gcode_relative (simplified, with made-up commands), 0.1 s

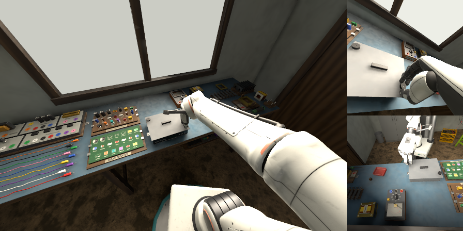R 475 130 82, 1 0 -100, 100 3 1, 16, tips 16 46 176, 34 81 178, 9 86 179, -14 59 81, -32 59 73. Base. Head 4 45. Camera 21 163 606, 70 5 -71, 8 -100 0

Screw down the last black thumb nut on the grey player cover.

G91 G1 X0.1 Y0.0 Z0.8 A0.0 B0.0 C0.0 S19.6
M100 (thumb) 0.3 -1.2 0.0
M100 (middle) 0.1 1.2 0.1
